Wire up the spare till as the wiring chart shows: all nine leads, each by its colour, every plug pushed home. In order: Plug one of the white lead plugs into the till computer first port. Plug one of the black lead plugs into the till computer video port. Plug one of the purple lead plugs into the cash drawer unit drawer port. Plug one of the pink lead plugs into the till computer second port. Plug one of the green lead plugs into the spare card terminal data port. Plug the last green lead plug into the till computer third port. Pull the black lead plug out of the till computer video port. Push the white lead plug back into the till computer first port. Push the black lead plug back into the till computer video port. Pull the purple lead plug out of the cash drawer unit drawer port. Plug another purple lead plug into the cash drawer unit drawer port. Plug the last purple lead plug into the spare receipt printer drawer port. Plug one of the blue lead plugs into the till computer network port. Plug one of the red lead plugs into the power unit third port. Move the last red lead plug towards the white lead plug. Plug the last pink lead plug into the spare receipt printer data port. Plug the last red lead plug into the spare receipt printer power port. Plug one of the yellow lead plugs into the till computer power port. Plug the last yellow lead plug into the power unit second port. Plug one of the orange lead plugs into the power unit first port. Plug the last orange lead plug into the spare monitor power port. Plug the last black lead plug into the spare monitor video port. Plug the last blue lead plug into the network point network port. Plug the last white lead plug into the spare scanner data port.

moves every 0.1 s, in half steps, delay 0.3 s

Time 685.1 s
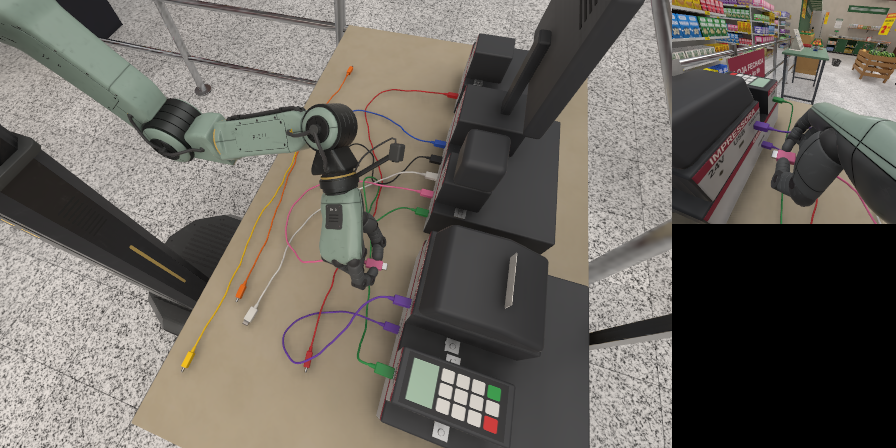C562 R513638302546587482466499406004t523539628i524570631m508554575r486552567e414616366

R437560510500468502500t502520490i500480487
R445558510500470502500t503522488i495480487
R455556509500478500500t504521489i502479486
R464554506500486500500
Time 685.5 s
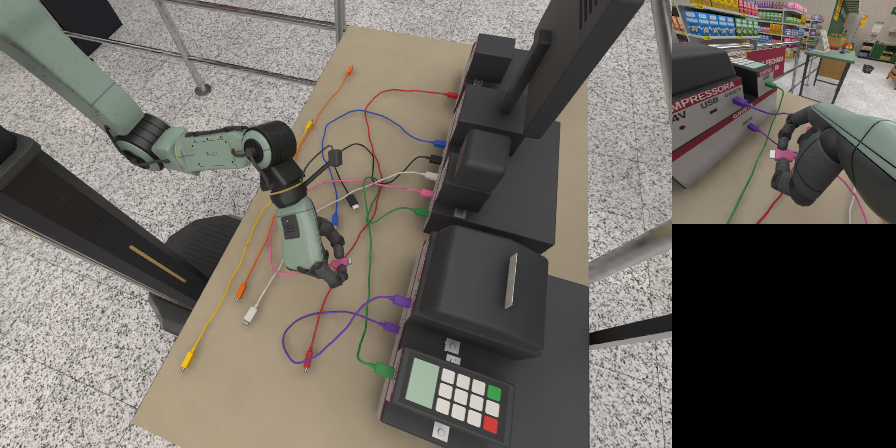C562 R496648306548588494490498401003t522540629i533568631m508554575r486552567e392628370

R474548504500492500500
R482542503
R488536503i504479486
R492526503500500500500t504517491i503483489m500500499
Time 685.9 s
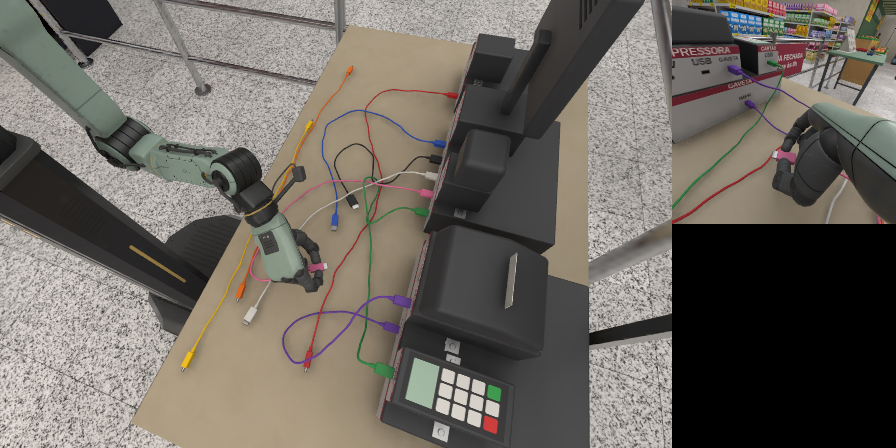C562 R485661308547588502507498400003t521540628i525570632m508554575r486552567e377632374

R496516502t504513494i502487492m500501498r500501499
R500506500t504510496i502490494m500500499
hold
Rt502510495m500499501r500500501
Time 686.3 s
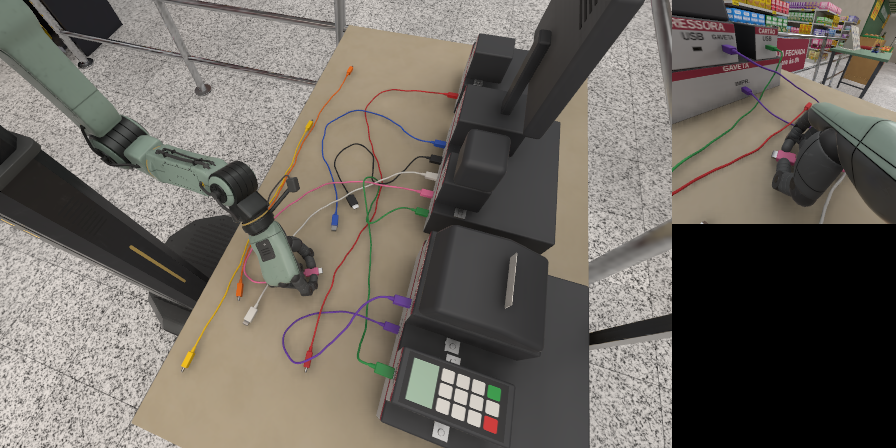C562 R483668308547588503509498400003t521540629i524570632m508554575r486552567e373633376

hold
hold
hold
R500498500
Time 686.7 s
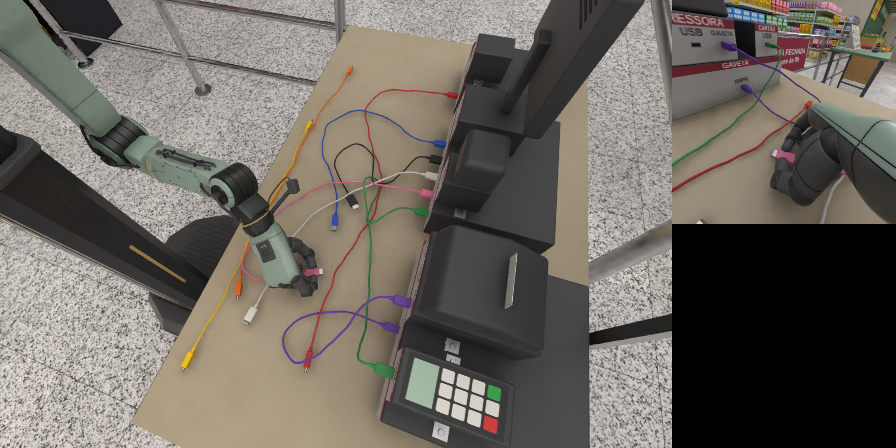C562 R482669308547588503509498400004t524539629i525570632m508554574r486553566e373633376

hold
hold
Rt501509496i501491495m500500501r500499500
Rt500504498i500496498
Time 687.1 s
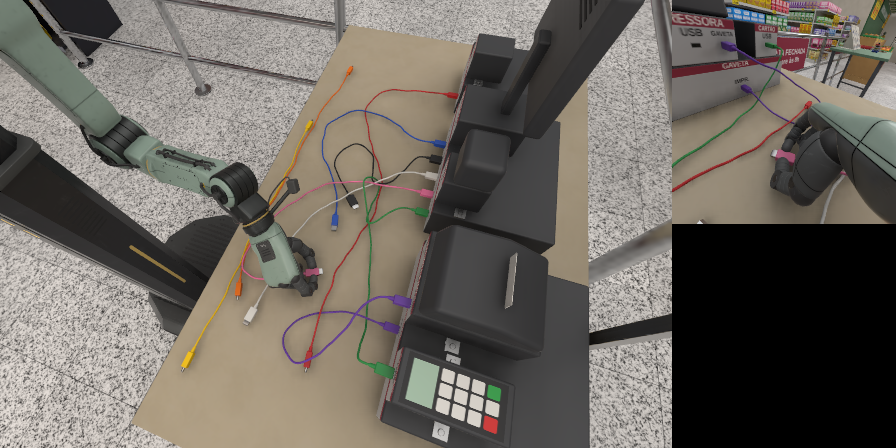C562 R482669308547588503509498400004t524539628i525570631m508554575r486553567e373633376

Rt500499500i501500500m500500499r500501500
Ri500501500m500500499r500501500
Ri500501500
Rt501499500
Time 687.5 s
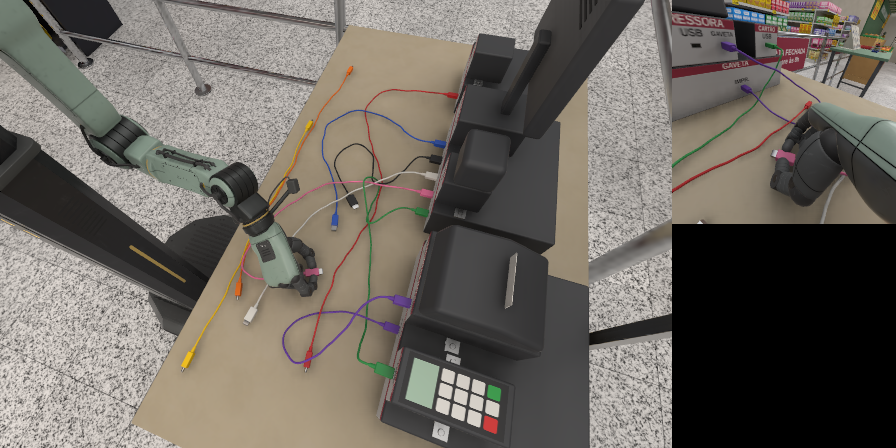C562 R482669308547588503509498400004t523539628i524570632m508554576r486552567e373633376

Rt500498500i500502500
Rt500494500i500506499m500499502r500499502
Rt499494501i499508499m500499507r500498505
Rt499497500i499505499m500501509r500499506
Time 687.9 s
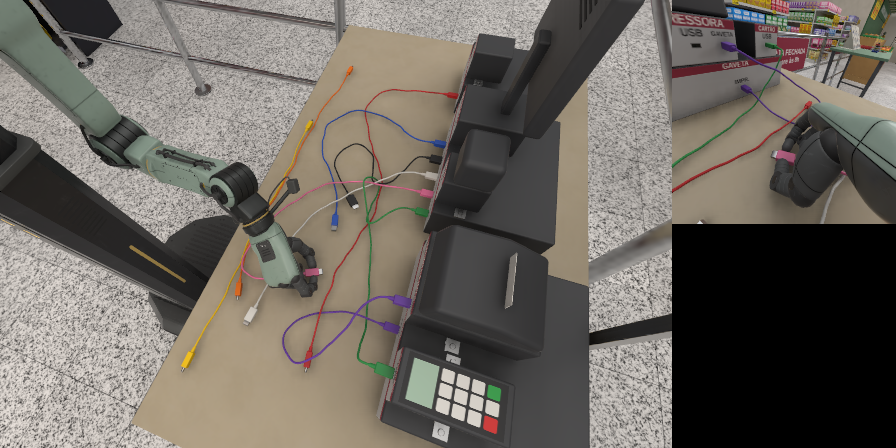C562 R482669308547588503509498400007t524537629i524572632m508554575r486553567e373633376

Rt499501500m500501509r500499506
Rm500500507r500499506
Rm500499505r500498505
R500494500m500499503r500498504
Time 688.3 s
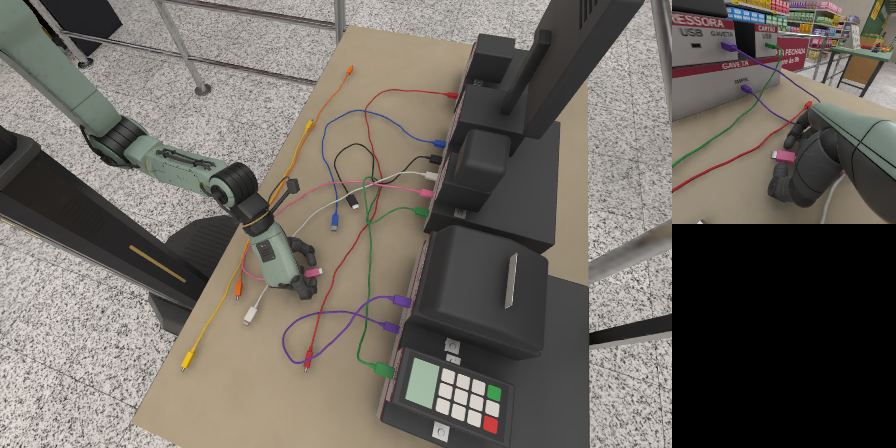C562 R482669308547588503509498400016t523532629i523579631m508554582r486551573e373633376

R500484500
R500474500m500500501
R498468500m500500501r500500501
R478466498
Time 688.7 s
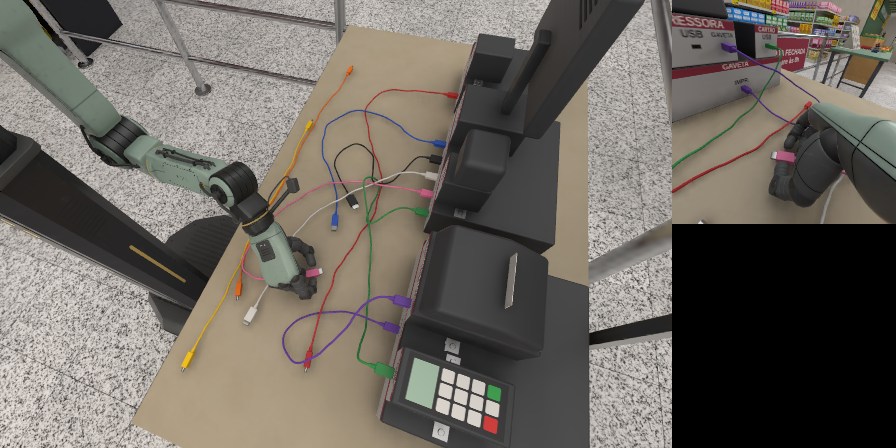C562 R482668308547588503509498400013t523533629i523579631m508553589r486549579e373633376

R449468491
R451480491
hold
hold
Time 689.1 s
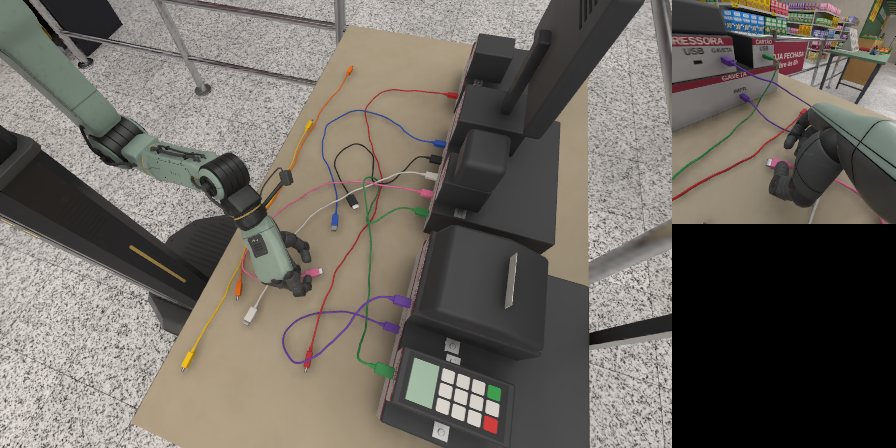C562 R479661308547588503509498400013t523534629i523579631m508552589r486549580e373633376

R502500500
hold
hold
R500500500
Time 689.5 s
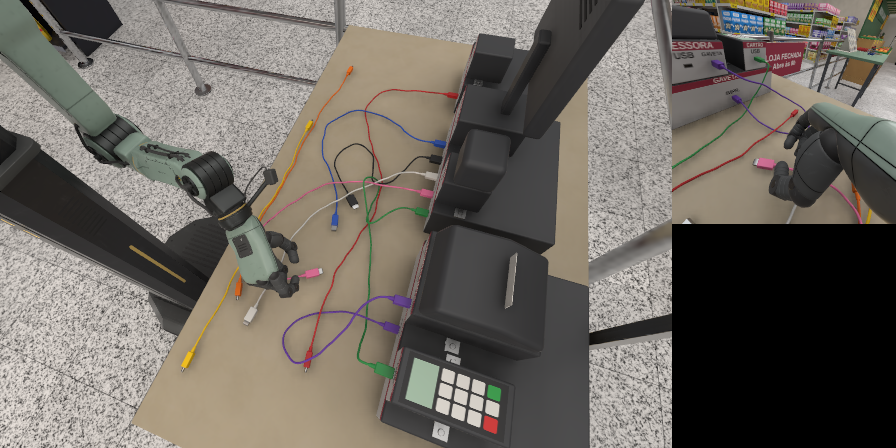C562 R474660307547588503509499400013t523534629i523579631m508552589r486549580e369633378

R506506500500498500500
R522520502500494500500
R532532504500492500500
R526538502500492500500
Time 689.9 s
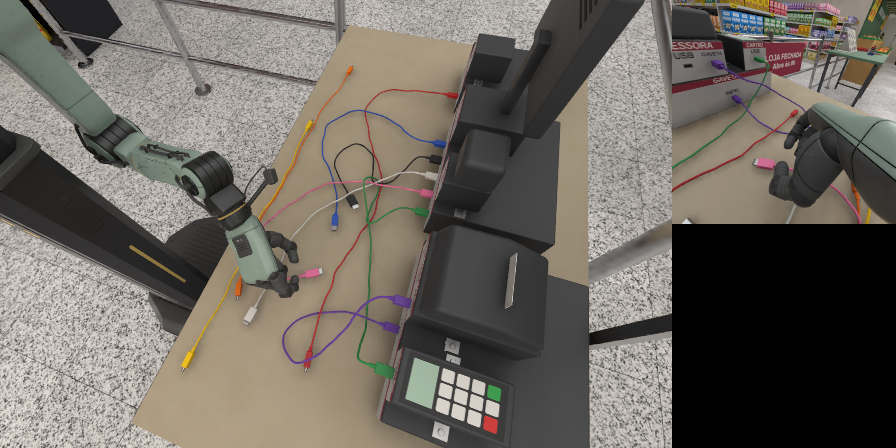C562 R474660307547588503509498400013t523534629i523579631m508552589r486549580e369633378

R512538501500494500500
R504530502500496500500
R500522502
hold
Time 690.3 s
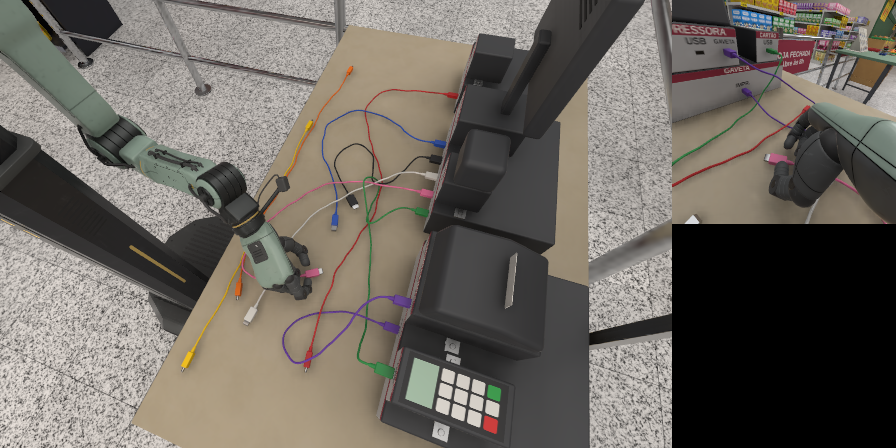C562 R480667308547588506515499401013t523534629i523579631m508552589r486549580e371633376

R498508500t499500501
hold
hold
Rt499502501i500498500
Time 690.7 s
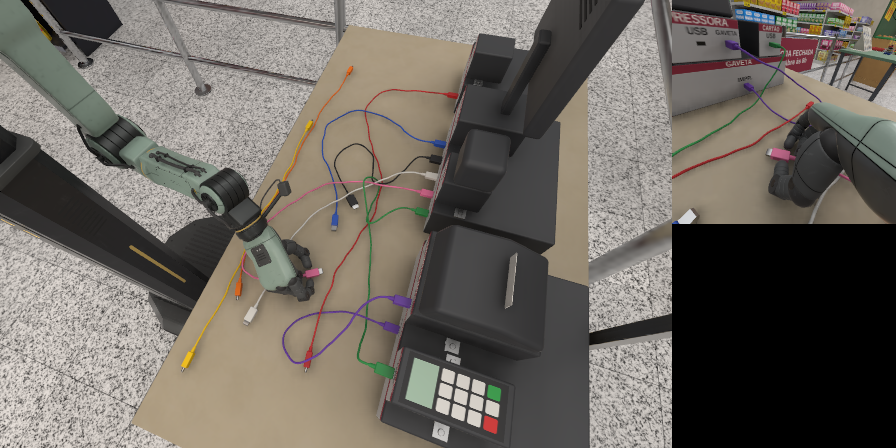C562 R480670308547588506516499401013t523534628i523579630m508552589r486549580e371633376

Rt499504500i500495500
hold
Rt499504500i501495500
Ri501495500
hold
Rt499498501i500499500
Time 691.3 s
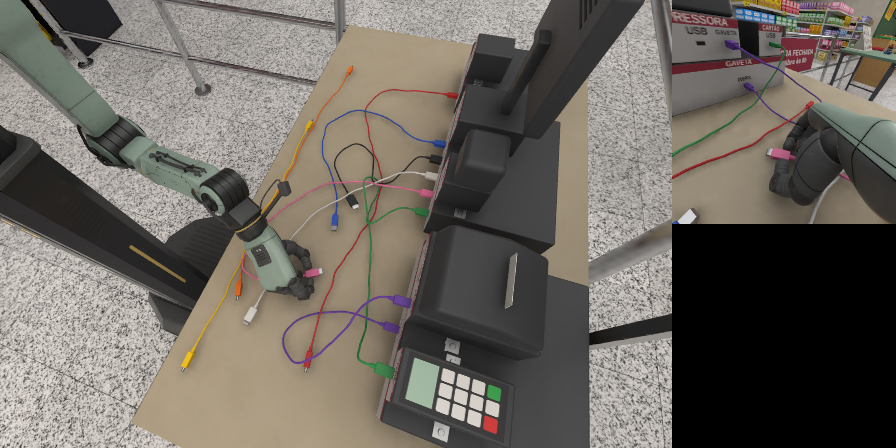C562 R480670308547588506516499401007t524537628i524574630m508552589r486549580e371633376

Rt499506497i501492496m500500498r500500498
Rt501514493i503485491m500500496r500500496
Rt501519491i504481489
Rt501520491i503481489m500500496r500500496
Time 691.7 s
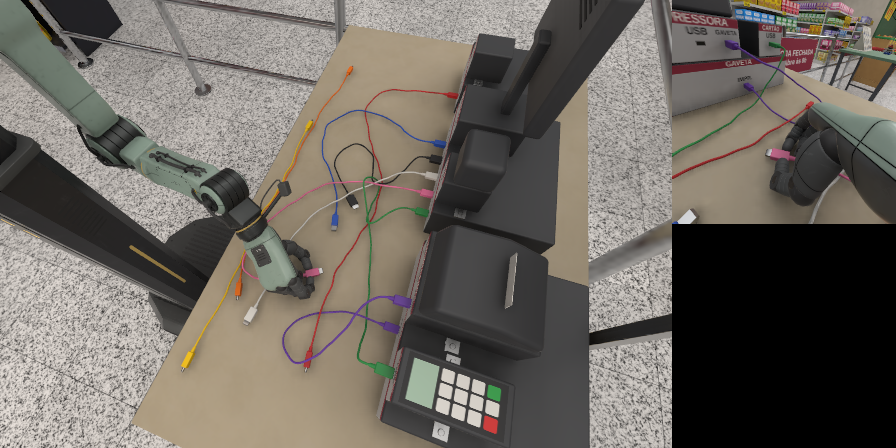C562 R480670308547588506516498401005t524538628i524571631m508552589r486549580e371633376

R500506500m500500496r500500497
Rt501520490i504480488m500500496r500500497
Rm500500496r500501497
R500500500m500500496r500501497
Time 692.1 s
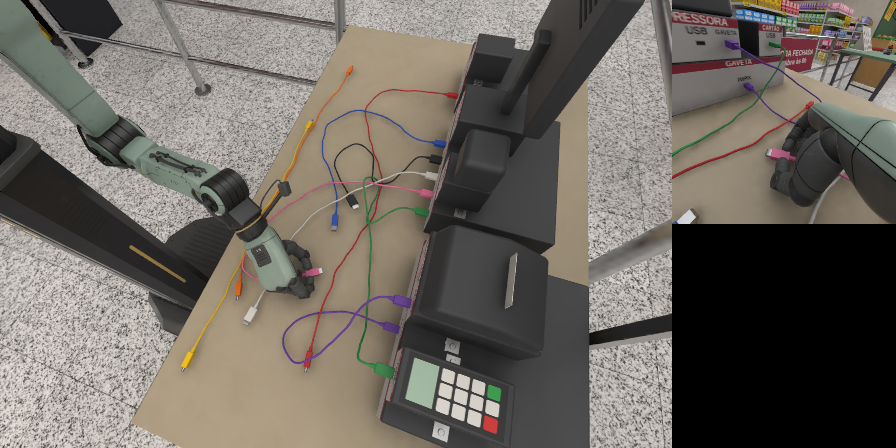C562 R480670308547588506516498401003t524539628i525570630m508553584r486549575e371633377

R500482500
R504460500500504500500m500500497r500501497
R512436499500514500500t502515493i503484490m500501497r500501497
R522424499500524498500t501511495i502488493m500500497r500501497
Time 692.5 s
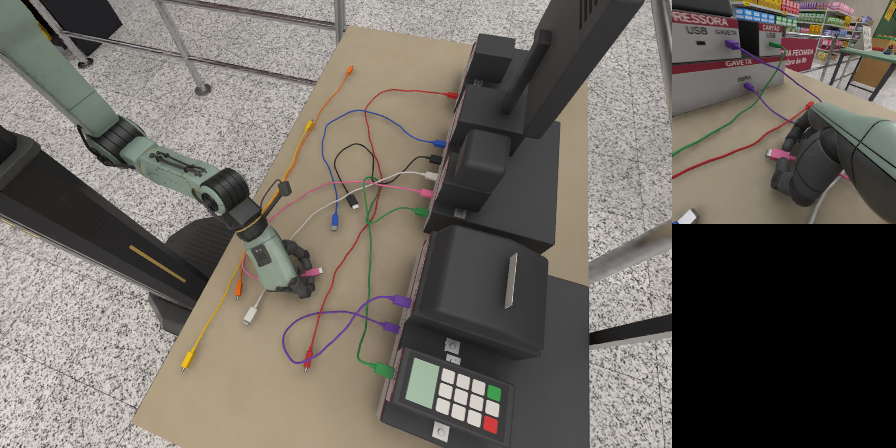C562 R480669308546588506516499401003t523540628i525570631m508553579r486550571e371633376

R536420498500528498500m500501498r500501498
R550420497500530500500t501513494i503486492m500501499r500501499
R560426494500530500500t502516493i503484491
R568436491500532500500t502518492i503482489
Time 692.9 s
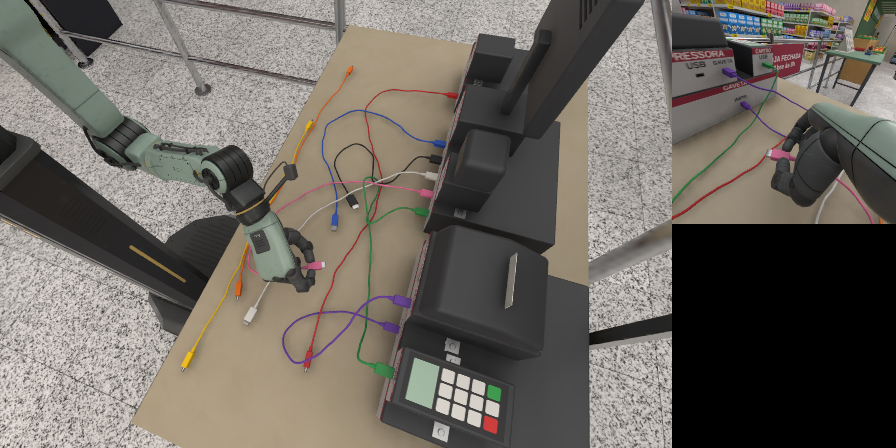C562 R484655307548588500503498400003t523539628i524570631m508553576r486551568e376632375

R577446489500532500500t502520490i503480487
R583458486500530500500i504480487
R581478484500526500500
R577494483500520498500
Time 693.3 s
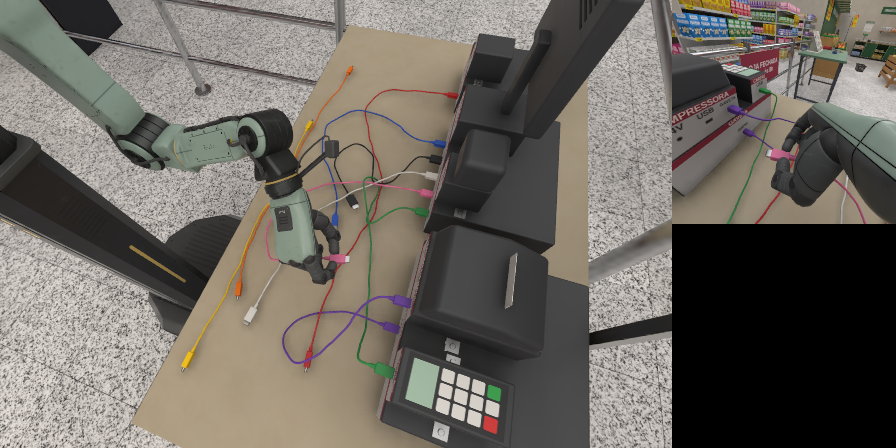C562 R498640305547587488479498402003t523540628i525570631m508554575r486552567e396626370

R561508484500512498500
R543514487
R522510493
hold
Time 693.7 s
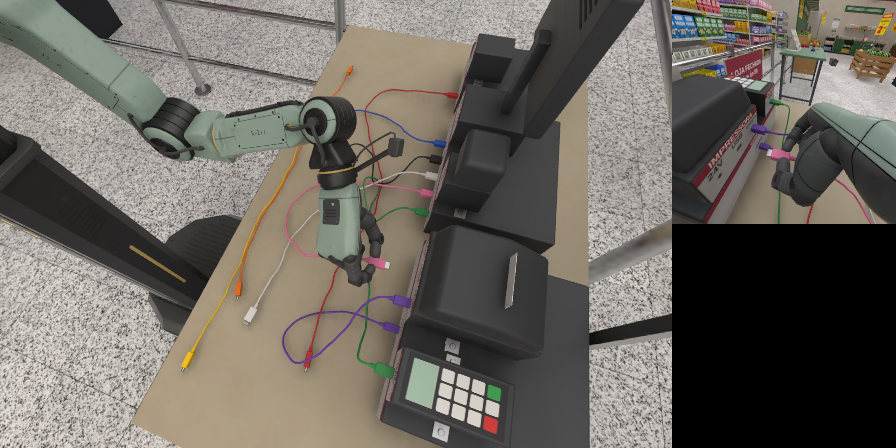C562 R515636301545587480461499408003t522540628i524571631m508554575r486552567e417614366

Rt503517491i504481488
Rt502513493i503485491m500500499r500501499
Rt501509496i502489494m500501499
R502500500t501508496i502490494
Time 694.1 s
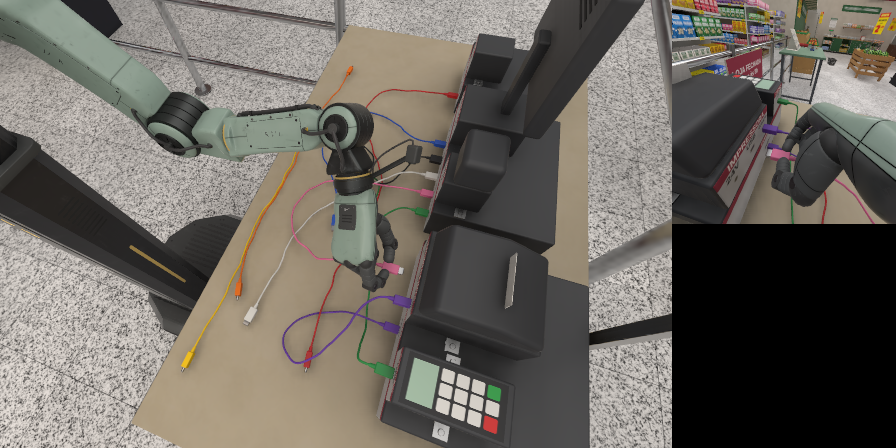C562 R520638300545587480461499408004t522540628i524571631m508554575r486552567e422610365

R510500495m500500501
R518500493500502502500r500499501
R520500493500504502500
R518498493
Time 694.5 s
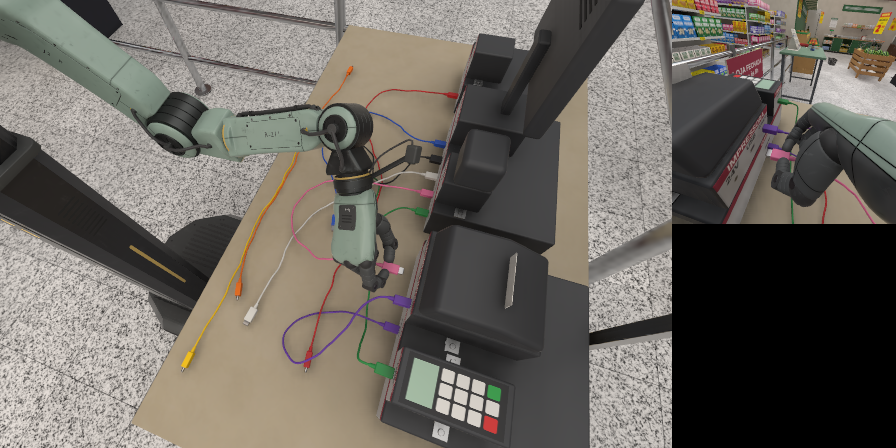C562 R520638300545587480461499408004t523539628i524570631m508555574r486553566e422610365

R512500495
R510498497500500500500
R508500497
R508498497
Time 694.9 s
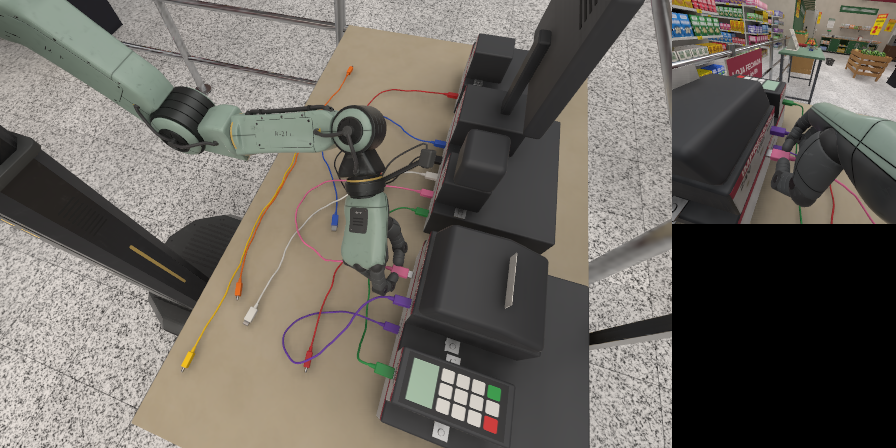C562 R524638298544587479459498409004t523539628i524570631m508554575r486552567e427606364

R508500497
R506498498
Rt501510496i502489494
R504500500t502512495i503487493
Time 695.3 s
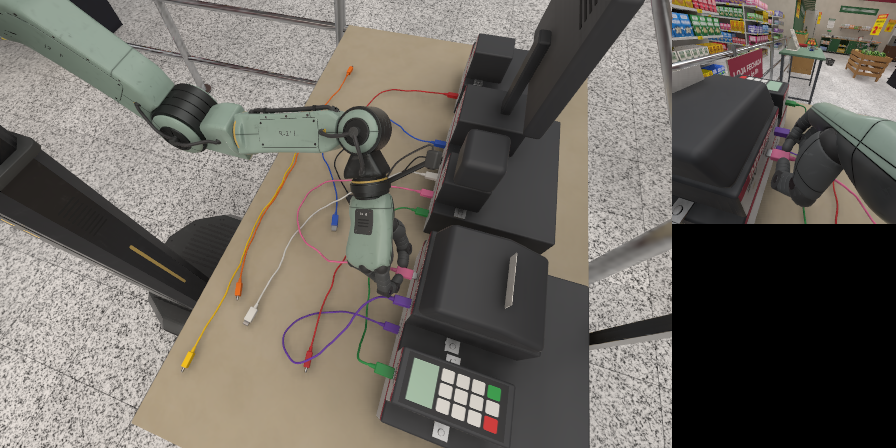C562 R526638297544587479459498409004t523539628i524570631m508554575r486552567e428605363

Rt502514494i503485492
Rt503516493i503483490
Rt503518491i503481488
Rt503520490i503480487
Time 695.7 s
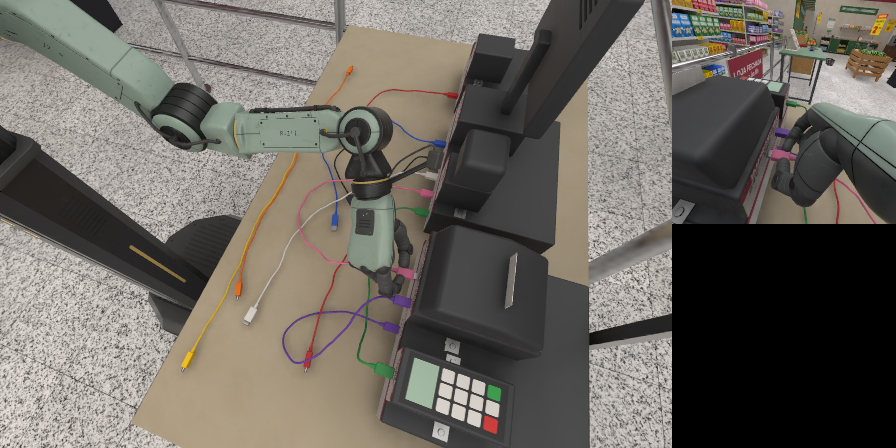C562 R526638297544587479459498409004t522540628i525570631m508554575r486552567e429604363

hold
hold
R502502500500502500500
R504502500500504502500
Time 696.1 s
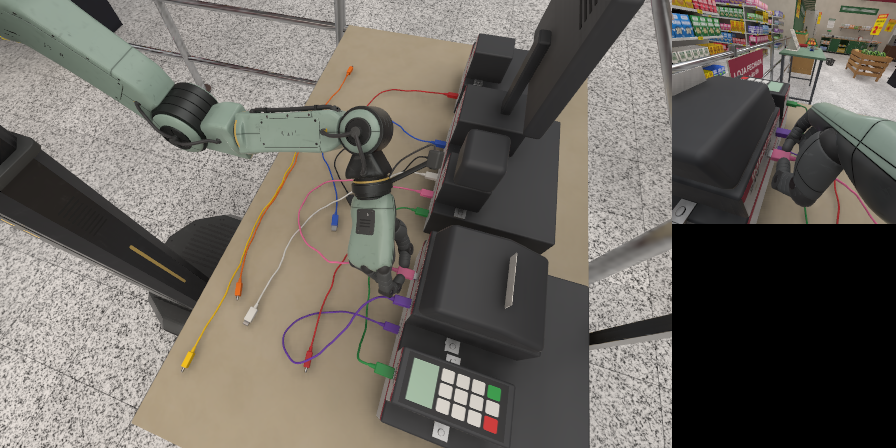C562 R526638297544587479459498409004t522540628i524570631m508554575r486552567e429604363

R506500502500504502500
R508500499500504500500
R510500499502504500500
R510500499
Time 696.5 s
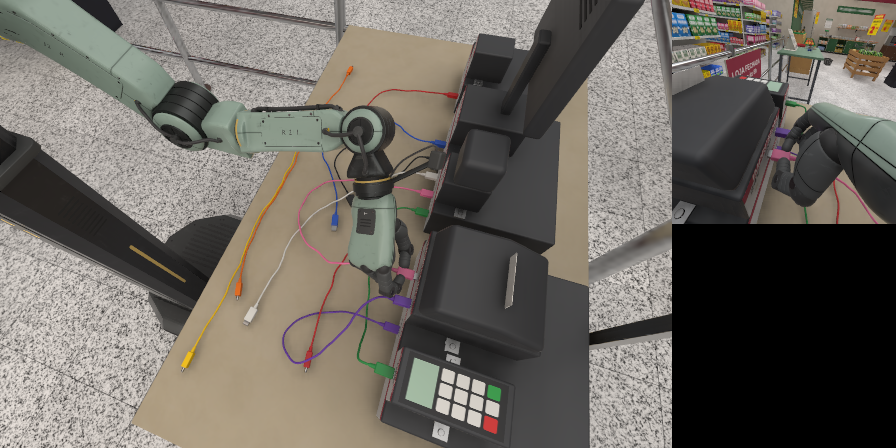C562 R526638297543588478457498410004t522540628i525570631m508554575r486552567e430603363

R510500497
R512500497
hold
R512502497
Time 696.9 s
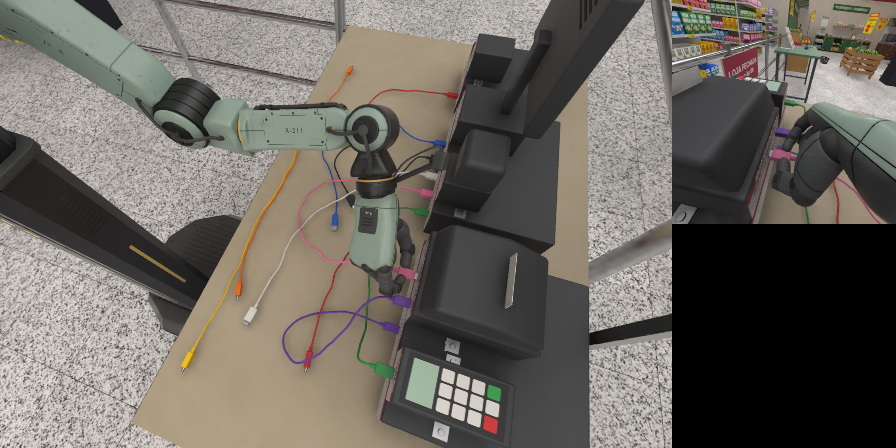C562 R527638297542588478455499411004t522540628i525570631m508554575r486552567e431602363

R512502497
R514500497
R514500497
R514500497
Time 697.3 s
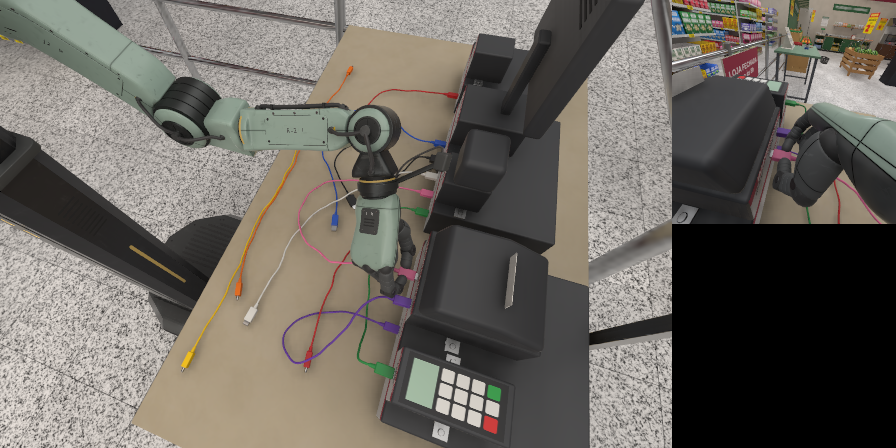C562 R527638297542588478455499411004t521540628i525570631m508554575r486552567e432601362

R516500497
R518500495t506519490
hold
Rt505519490
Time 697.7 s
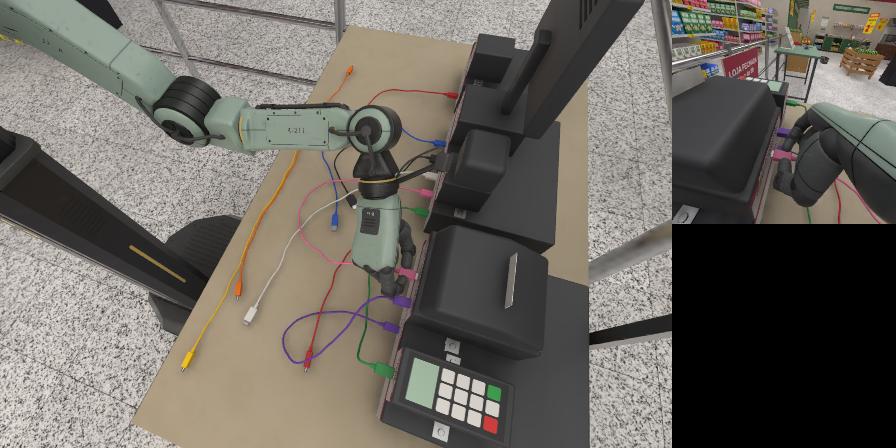C562 R528638297542588478455499411003t520540628i525571631m508554575r486552567e432601362

hold
hold
hold
Rt504518491i503480488
R506500500t502509496i501490495
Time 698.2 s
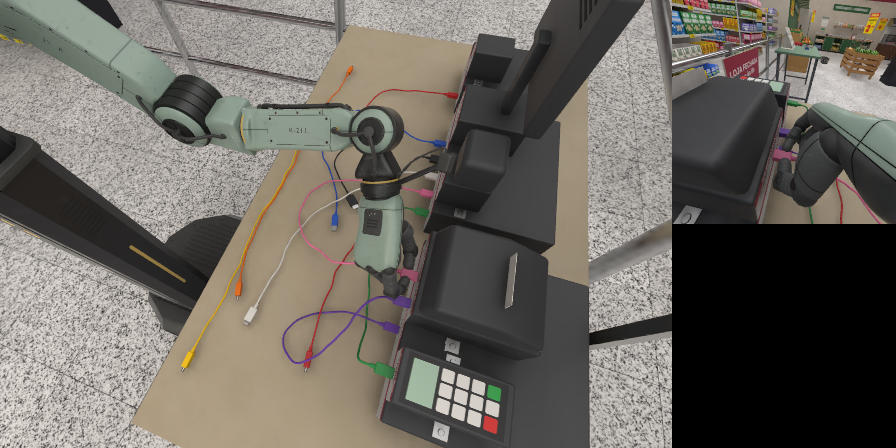C562 R529638297542588478455499411004t520540627i525571631m508554575r486552567e433600362

R504500502t500499500i499500500
R502498502i499501500
R500498502
R498490502t501499500i501501500
R494480502t500498500
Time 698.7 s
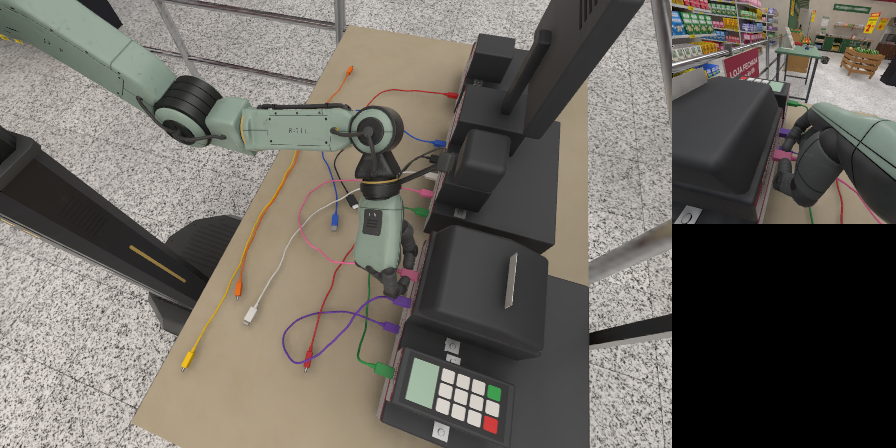C562 R529638297543588478455499411004t520540627i524571631m508554575r486552567e433600362

R484468505t500496500i500503499
R474462508500498502500t501498500i499505499m500499505r500498504
R463466511503490508500t501499501i499504499m500499507r500499506
R455476511505480514500m500500507r500499506
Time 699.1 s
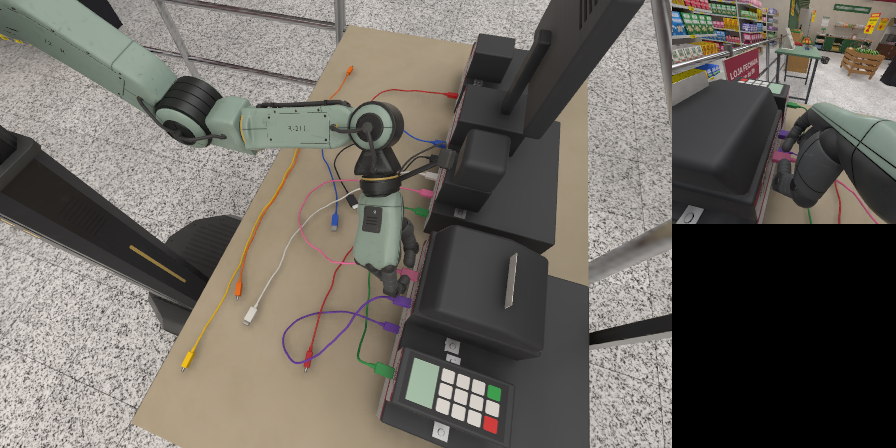C562 R528635297543588478455499410006t520538627i525573631m508554575r486552567e432601362

R457484509505474516500t501500501m500500507r500499507
R460488505505470518500m500500506r500499506
R462490501505470520500m500499506r500499505
R462492499503470520500
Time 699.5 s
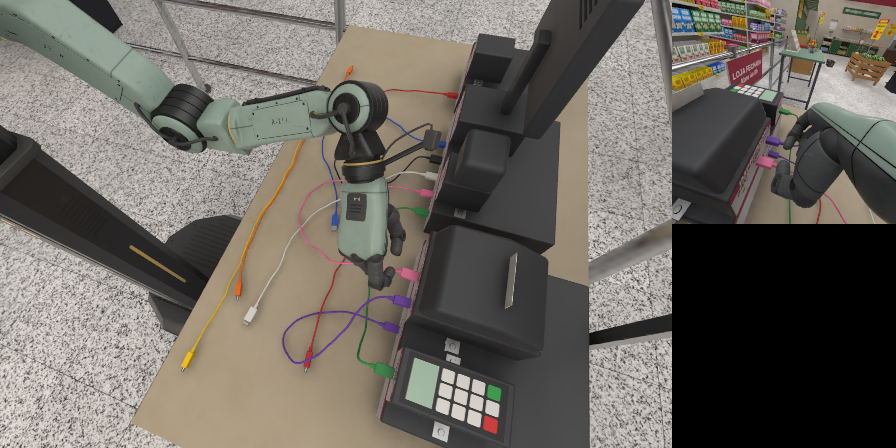C562 R520628299539590483463498407011t521536628i524577630m508553582r486550573e427606363

R462494499503470520500
R462496497501472520500
R461498493499472520500
R461500491499472520500
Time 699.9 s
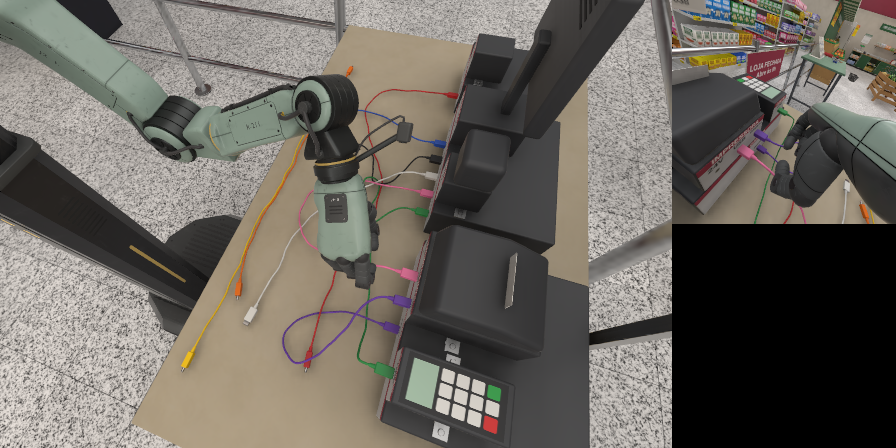C562 R511626300529596494486498401010t522536629i524577630m508553589r487549579e422610361

R463504488497470520500
R465508488497470520500
R467508486495472518500
R469510486495472518500
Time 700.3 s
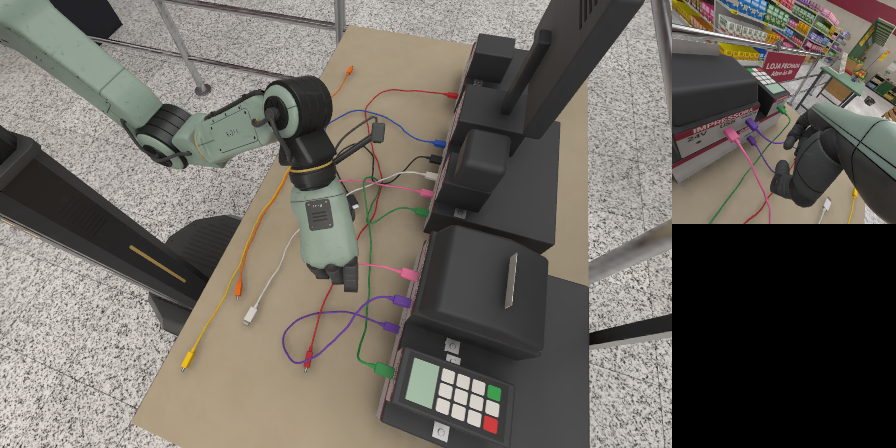C562 R502626299515599498508497400010t522536629i524577630m508553589r487549579e417612359

R469516484493472519500
R471518484493470517500
R473518484491470517500
R475520482489472517500
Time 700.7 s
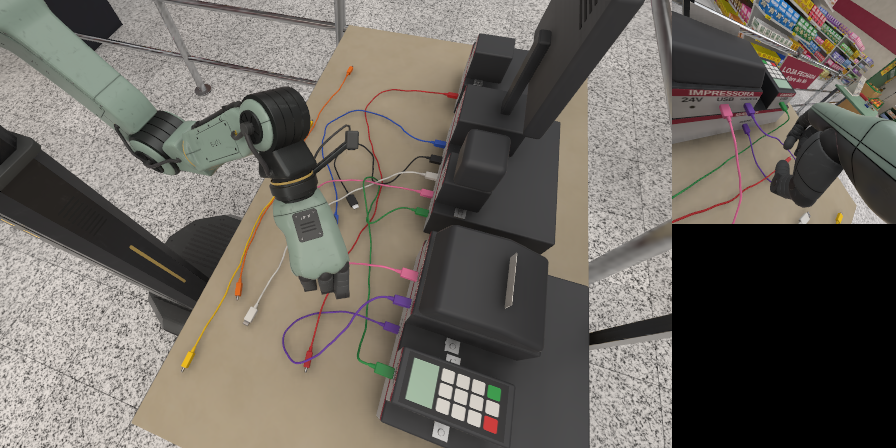C562 R494628296500600497531497405010t522536629i524577630m508553589r487549579e413615357

R477522482489472517500
R477524482489472515500
R479526481487470515500
R481526483487470513500
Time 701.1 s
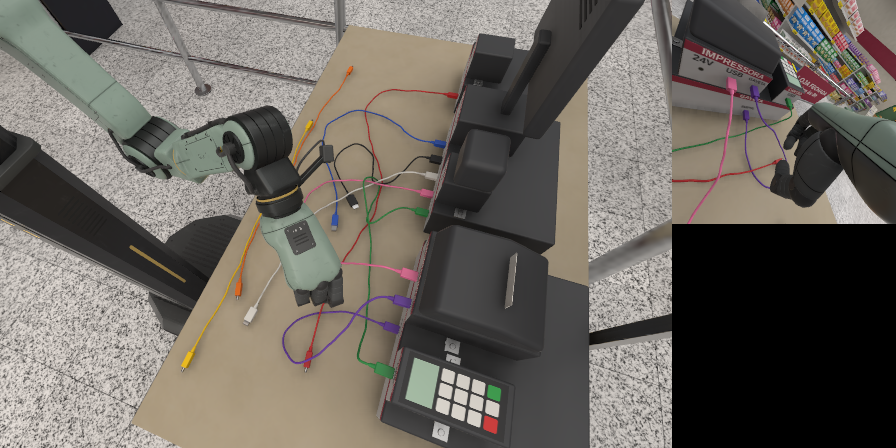C562 R487632292488599488553496415010t522536629i524577630m508553589r487549579e408618357

R483528483485472511500
R485530481485472511500
R489532483485470511500
R489534483483470511500
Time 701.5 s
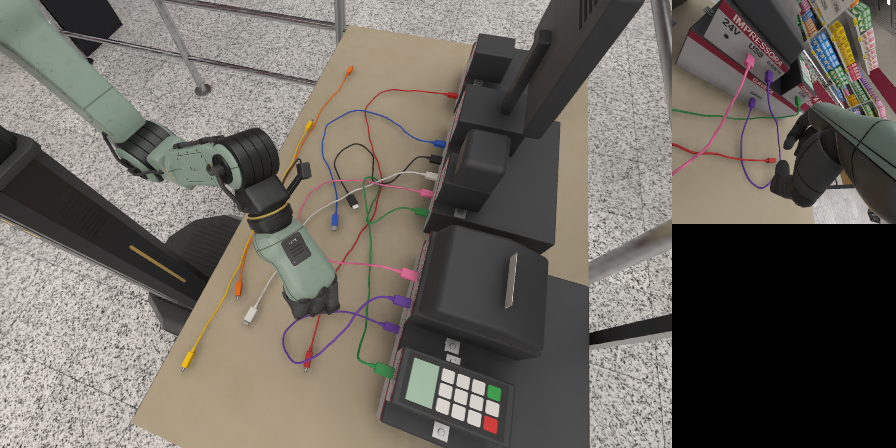C562 R482638287481595475571496430010t522536629i524577630m508553589r487549579e402621358

R491534483483472509500
R493536484482472507500
R497536486482470505500
R499538484482472505500
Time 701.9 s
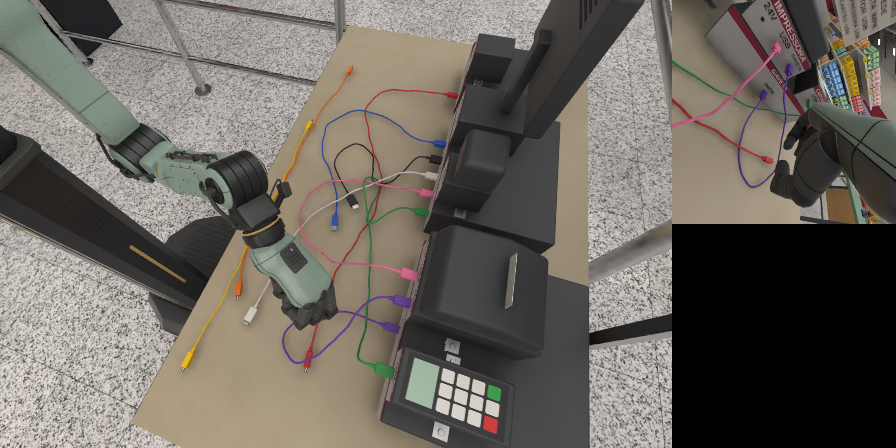C562 R479644282480589459586495449010t522536629i524577630m508553589r487549579e395625360

R507546483488480503500
R515550483494490500500
R509532489496496500500
R504510498
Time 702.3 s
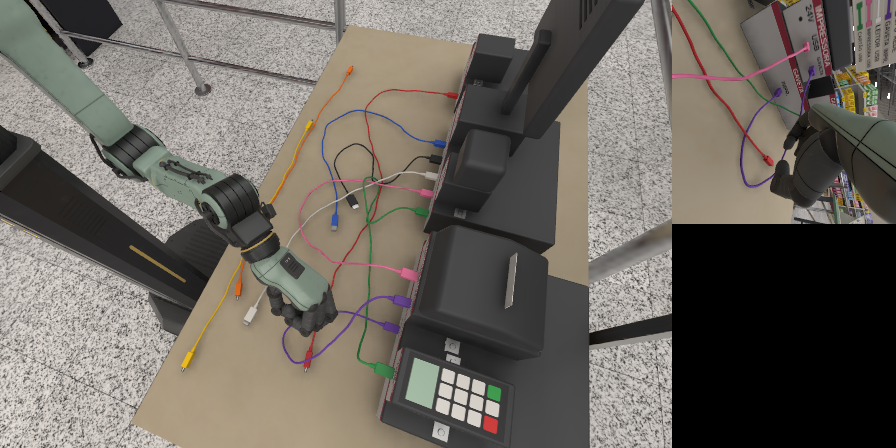C562 R479652278486582444595495469010t522536629i524577630m508553589r487549579e389627363

hold
hold
R503508484486496503500
R506518470472490506500
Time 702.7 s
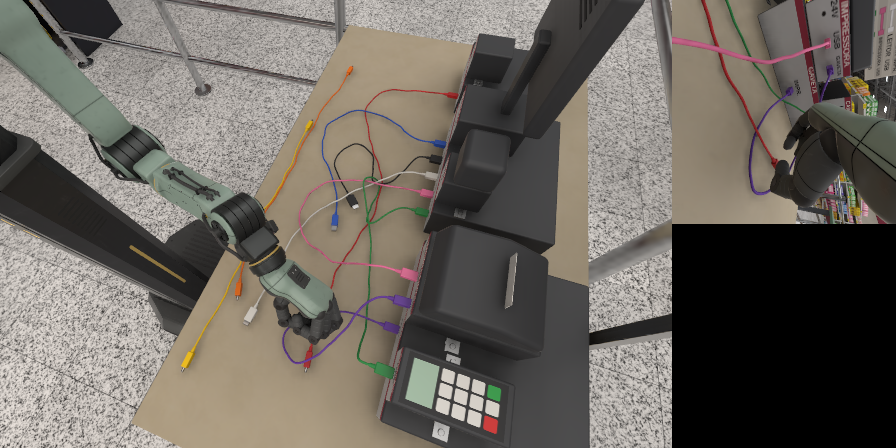C562 R481659275488579440597495474010t522536629i524577630m508553589r487549579e388628363

R504530474468490506500
R503534484470490506500
R501532492482492503500
R500524496
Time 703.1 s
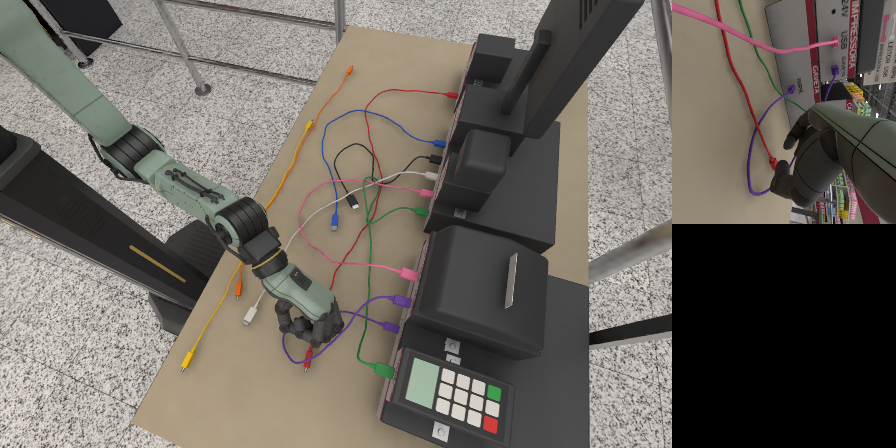C562 R482661272489573432597494478010t522536629i524577630m508553589r487549579e388628363

R497514488498500500500
R497506478
R496502474
R494502476
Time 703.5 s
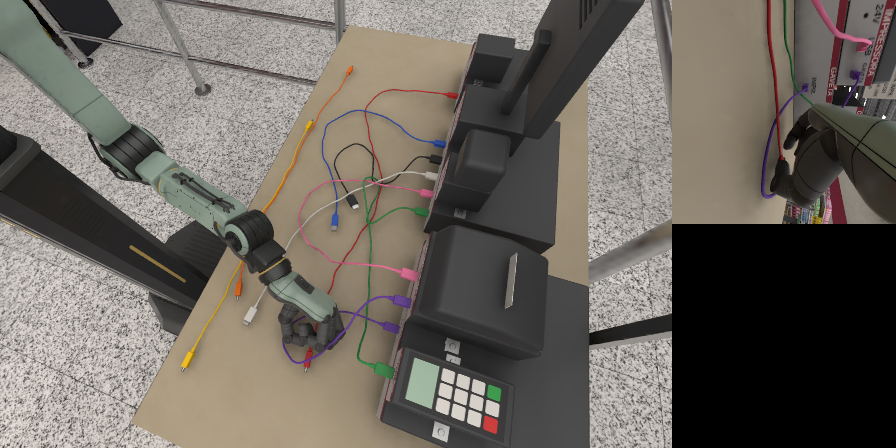C562 R482667269491562422599494484010t522536629i524577630m508553589r487549579e387628364

R497504486
R498506496
Rt501500501
Rt502500501i500499500
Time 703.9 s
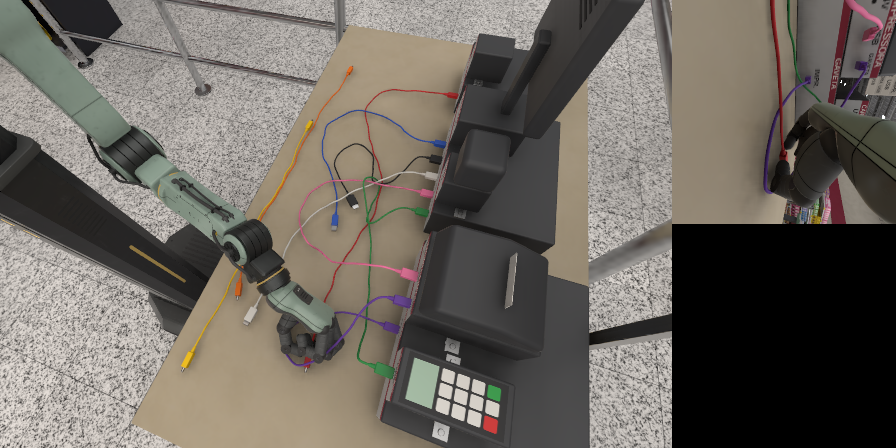C562 R482668264491562422598494484010t522536628i524577630m508553589r487549579e388628362

hold
Rt502499501i499499500
Rt502500501i500499500
Rt501503501i500495500
hold
Rt501503500i500495500
Rt501502500i500495500
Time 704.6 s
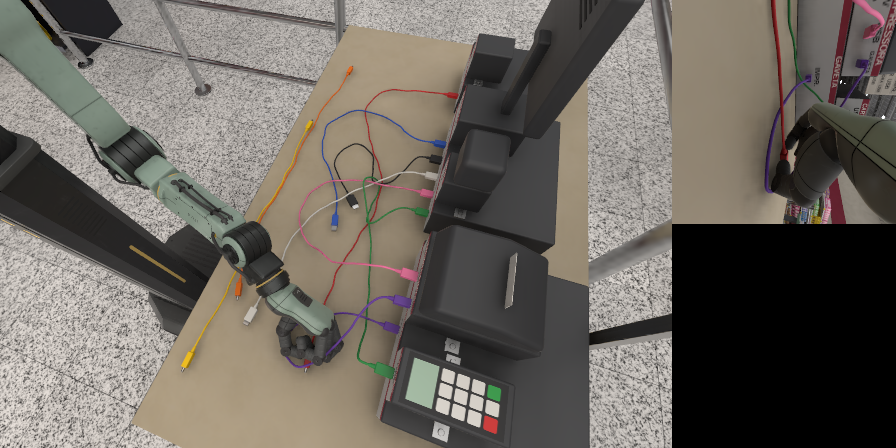C562 R482668263491562422599494484009t521537628i524576630m508553589r487549579e388627362

Rt501502500i501495500
R498506500t501503500i501495500
Rt501504500i501495500
Rt501502499i501496498
